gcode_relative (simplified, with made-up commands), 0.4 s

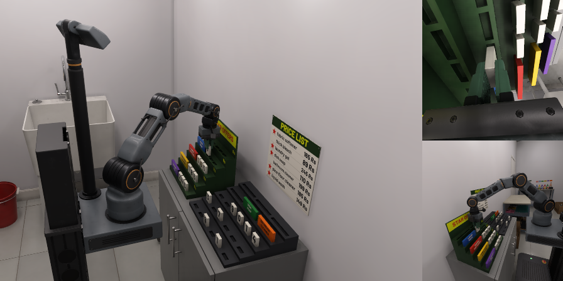R 526 311 200, 0 1 -100, -100 1 0, 11. Base. Camera -90 -1188 978, 35 84 -42, 93 -37 4

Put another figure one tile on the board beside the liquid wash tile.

G91 G1 X0.0 Y0.3 Z-6.3 A0.0 B0.0 C0.0 S0.0
